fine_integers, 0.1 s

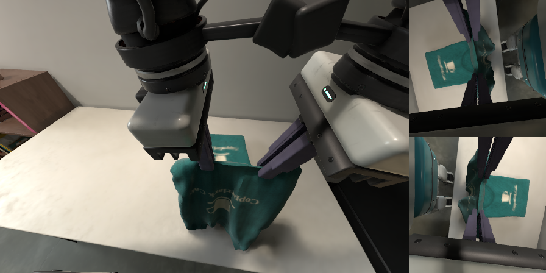R 293 -94 363, 14 16 -98, 99 -7 13, 7. L 301 12 362, 12 -18 -98, -99 6 -13, 4. Base. Camera 151 6 573, 71 5 -70, 7 -100 0
29286,-9408,36311,-22539,-21322,-3397,666,30063,1245,36246,21008,-22629,3305,405,0,0,0

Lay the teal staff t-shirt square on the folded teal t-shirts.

30655,-9663,34610,-22280,-21416,-3098,726,31180,1069,34540,21151,-22349,3147,84,5,-3,-1
